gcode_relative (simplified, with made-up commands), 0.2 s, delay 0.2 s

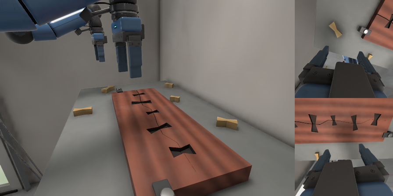R 508 -155 164, 0 0 -100, 0 -100 0, 94. L 507 302 164, 0 0 -100, 0 -100 0, 94. Base. Camera 378 -546 228, 40 85 -34, 90 -44 -3

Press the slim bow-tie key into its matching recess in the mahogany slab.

T1 G91 G1 X-0.2 Y-0.3 Z-16.5
T2 G91 G1 X-0.3 Y-0.3 Z-16.6
